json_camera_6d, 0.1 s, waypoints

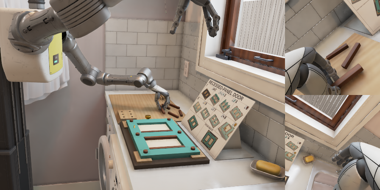R 155 -199 818, -5 96 28, 100 6 -3, 104, tips 9 -10 133, 25 112 135, 7 113 135, -11 113 131. L 120 78 1622, 0 96 29, -100 2 -7, 9, tips 16 -37 134, 25 -62 135, 6 -62 135, -12 -60 132. Base. Camera 560, 5 -96 -28
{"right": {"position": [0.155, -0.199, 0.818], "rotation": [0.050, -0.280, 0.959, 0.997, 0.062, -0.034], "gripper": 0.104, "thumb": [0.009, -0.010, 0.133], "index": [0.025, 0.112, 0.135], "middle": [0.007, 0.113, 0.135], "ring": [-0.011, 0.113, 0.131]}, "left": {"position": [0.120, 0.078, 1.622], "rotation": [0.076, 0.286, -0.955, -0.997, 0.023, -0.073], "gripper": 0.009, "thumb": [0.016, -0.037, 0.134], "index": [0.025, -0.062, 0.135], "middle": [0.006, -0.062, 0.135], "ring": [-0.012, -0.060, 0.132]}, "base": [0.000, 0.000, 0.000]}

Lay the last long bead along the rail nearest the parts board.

{"right": {"position": [0.154, -0.199, 0.817], "rotation": [0.039, -0.277, 0.960, 0.998, 0.057, -0.024], "gripper": 0.104, "thumb": [0.009, -0.010, 0.133], "index": [0.025, 0.112, 0.135], "middle": [0.007, 0.113, 0.135], "ring": [-0.011, 0.113, 0.131]}, "left": {"position": [0.115, 0.045, 1.574], "rotation": [0.076, 0.286, -0.955, -0.997, 0.024, -0.072], "gripper": 0.000, "thumb": [0.018, -0.055, 0.128], "index": [0.024, -0.053, 0.132], "middle": [0.006, -0.058, 0.133], "ring": [-0.011, -0.057, 0.130]}, "base": [0.000, 0.000, 0.000]}
